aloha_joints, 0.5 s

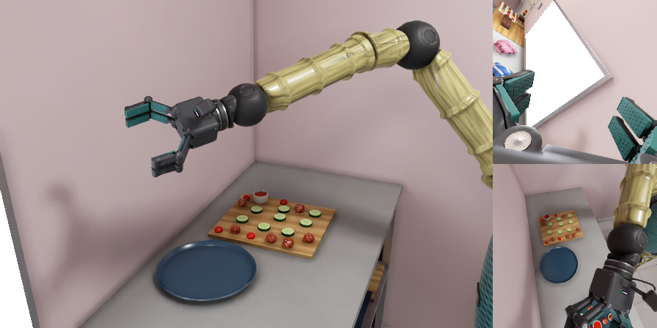R joints 142 5 54 83 29 6 -94, 862 299 1319, 66 74 -15, 68 -50 53, 112. Torso joints 481. Base. Camera 383 1049 1659, 31 -86 -41, -94 -33 -1
[2.470, 0.095, 0.944, 1.442, 0.500, 0.105, -1.643, 1.00, 0.481, 0.000, 0.000, 0.000]

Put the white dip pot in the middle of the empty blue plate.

[2.447, 0.231, 0.653, 1.414, 0.091, -0.360, -1.094, 1.00, 0.480, 0.000, 0.000, 0.000]
